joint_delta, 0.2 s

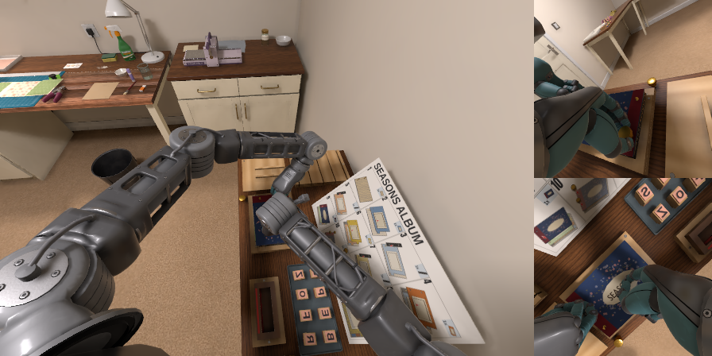R joints 68 -10 -91 80 59 -71 -152, 421 275 72, 37 75 -55, -24 -49 -84, 0, tips 33 78 94, 29 109 122, 5 40 64, -10 37 58. L joints 72 37 -89 64 99 -108 -152, 513 308 30, 0 0 -100, 100 0 0, 16, tips 16 -31 124, 24 -62 125, 6 -62 125, -10 -43 56. Torso joints 436. Base. Head 48 55. Camera 209 54 686, 39 43 -82, 74 -67 0

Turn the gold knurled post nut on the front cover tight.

R496503497501496507501500t500500500i501510495m500500500r500500500 L500502500501498501499486t499497499i499502500m500501499r500501501 B500500500
